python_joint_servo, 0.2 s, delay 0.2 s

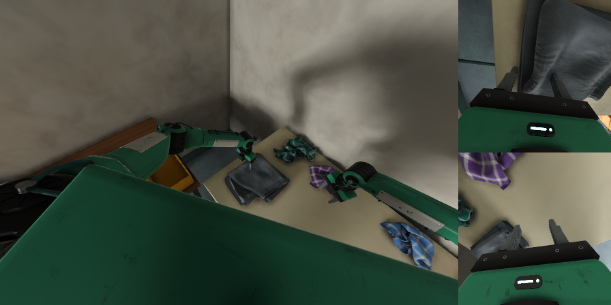R joints 47 62 -80 108 -119 71 107, 465 -340 200, 0 0 -100, -84 -54 0, 60. L joints 54 14 -94 58 75 -59 14, 587 52 60, -9 -14 -99, -53 -83 17, 70. Torso joints 921. Base. Head 17 57. Camera 123 18 898, 51 16 -84, 29 -96 0
right.servo_j([0.822, 1.075, -1.391, 1.892, -2.072, 1.232, 1.868])
right.gripper.move(0.060)
left.servo_j([0.942, 0.237, -1.640, 1.006, 1.308, -1.032, 0.251])
left.gripper.move(0.070)
torso.move(0.921)
base.move(0.000, 0.000, 0.000)
head.move(0.299, 1.001)

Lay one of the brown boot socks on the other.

left.servo_j([0.945, 0.240, -1.641, 1.000, 1.305, -1.038, 0.246])
